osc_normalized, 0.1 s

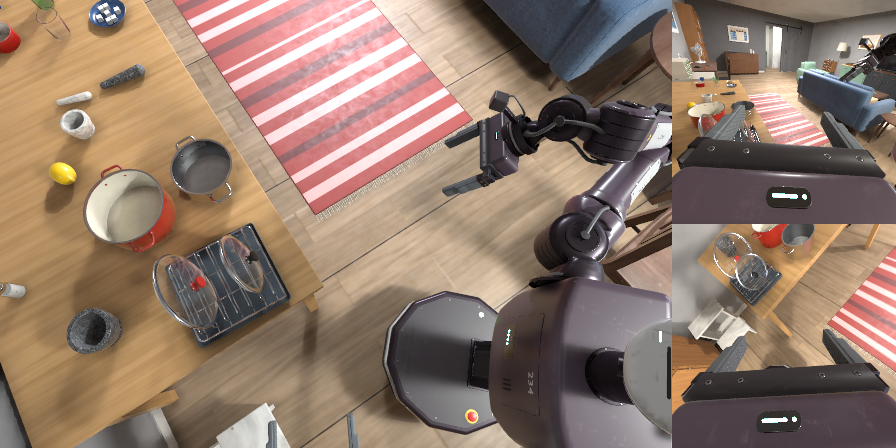R 308 -331 389, 64 17 -75, 2 -98 -21, 110. L 475 168 418, 28 -96 -7, -96 -28 0, 110. Base. Camera 463 46 1091, 6 -29 -95, -98 -20 0

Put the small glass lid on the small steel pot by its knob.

[0.002, -0.002, 0.000, 0.000, 0.000, 0.000, -1.00, 0.003, -0.006, 0.000, 0.000, 0.000, 0.000, -1.00, 0.046, -0.108, 0.055]
